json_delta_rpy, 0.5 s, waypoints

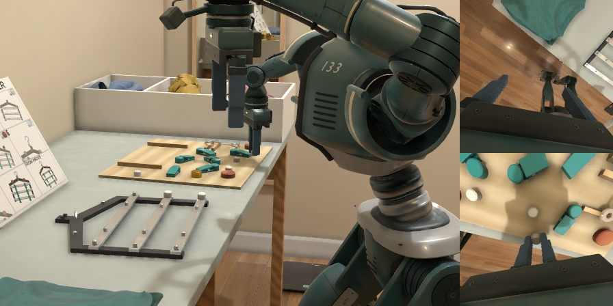R 96 -624 41, 0 0 -100, 10 -100 0, 18. L 371 330 346, 0 0 -100, 0 -100 0, 110. Base. Camera 585 1377 556, -20 -95 -25, -98 20 2

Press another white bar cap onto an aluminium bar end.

{"right": {"position": {"x": 49.3, "y": 41.3, "z": 21.8}, "grip": 0.08}, "left": {"position": {"x": -0.1, "y": 0.3, "z": 0.0}}, "base": {"forward": -0.1, "left": -0.1, "turn_left": 0.0}}
